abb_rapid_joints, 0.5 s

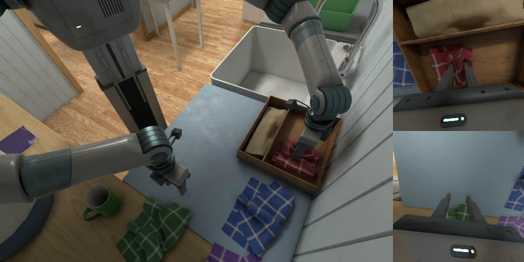R joints 70 23 -102 99 -112 74 -31, 533 -61 46, 0 0 -100, 92 39 0, 49. L joints 61 40 -82 69 73 -72 52, 673 363 20, 0 0 -100, -38 92 0, 32. Torso joints 880. Base. Camera 802 -78 669, -54 25 -81, 55 83 -11
T_ROB_R: MoveAbsJ [70.2,22.7,-102.3,99.2,-112.2,73.8,-31.3], vmax, fine, tool0;
T_ROB_R: g_MoveTo 49.0;
T_ROB_L: MoveAbsJ [61.3,40.5,-81.8,69.1,73.1,-72.2,52.2], vmax, fine, tool0;
T_ROB_L: g_MoveTo 32.2;
Set_torso [880.2];
Set_base [0.0,0.0,0.0];

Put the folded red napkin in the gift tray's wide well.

T_ROB_L: MoveAbsJ [61.1,41.1,-81.6,69.2,73.3,-72.1,51.7], vmax, fine, tool0;
T_ROB_L: g_MoveTo 43.2;
